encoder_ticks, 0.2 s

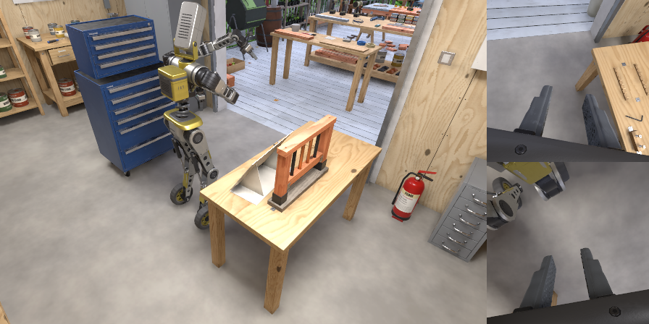R joints 50 -11 -93 99 -128 101 -58, 200 132 867, 0 0 -100, 26 97 0, 31. L joints 92 6 -62 82 -127 92 -131, 560 -51 1220, 64 -20 -74, -30 -95 0, 38. Torso joints 468. Base. Camera -918 -1565 1860, 55 59 -59, 74 -67 2
2616,1921,991,3172,589,3192,1390,31,3096,2113,1338,2982,605,3099,561,38,468,0,0,2048

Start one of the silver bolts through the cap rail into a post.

2617,1921,991,3172,589,3192,1390,31,3095,2113,1338,2981,605,3098,560,38,468,0,0,2048
